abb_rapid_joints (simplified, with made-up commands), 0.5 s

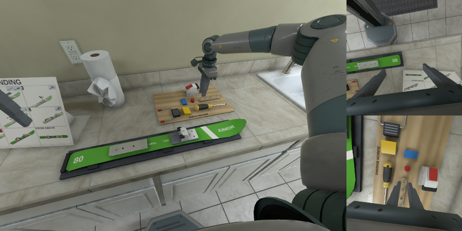R joints 110 39 -123 80 -71 73 -57, 699 -334 70, 0 0 -100, 100 1 0, 24. L joints 123 67 -92 120 -64 108 -123, 439 374 274, 0 0 -100, 0 100 0, 128. Torso joints 713. Base. Head -14 46. Camera 134 -18 525, 67 -16 -72, -23 -97 0
T_ROB_R: MoveAbsJ [109.7,39.2,-122.9,80.0,-71.1,73.4,-56.9], v10, fine, tool0;
T_ROB_R: g_MoveTo 24.1;
T_ROB_L: MoveAbsJ [122.6,67.3,-91.7,120.0,-64.2,107.7,-123.3], v10, fine, tool0;
T_ROB_L: g_MoveTo 128.0;
Set_torso [713.0];
Set_base [0.0,0.0,0.0];
Set_head [-13.6,46.0];

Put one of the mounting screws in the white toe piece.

T_ROB_R: MoveAbsJ [106.9,39.2,-123.2,80.1,-72.7,70.9,-55.8], v80, fine, tool0;
Set_base [0.1,0.0,0.0];
Set_head [-13.5,45.8];
